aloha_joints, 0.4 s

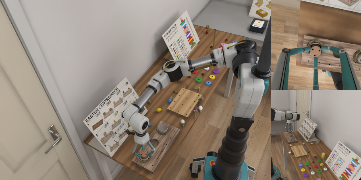R joints 75 -6 -94 57 -102 79 14, 514 199 63, 0 1 -100, -64 -77 0, 42, tips 0 -28 199, 23 14 199, -23 13 199. Torso joints 401. Base. Camera 242 959 1388, 24 -67 -70, -97 -24 -10
[1.315, -0.104, -1.640, 0.988, -1.777, 1.385, 0.242, 0.24, 0.000, -0.028, 0.199, 0.023, 0.014, 0.199, -0.023, 0.013, 0.199, 0.401, 0.000, 0.000, 0.000]

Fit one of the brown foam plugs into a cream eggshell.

[1.310, -0.105, -1.643, 0.983, -1.780, 1.380, 0.241, 0.15, 0.000, -0.027, 0.199, 0.021, 0.013, 0.199, -0.021, 0.013, 0.199, 0.401, 0.000, 0.000, 0.000]
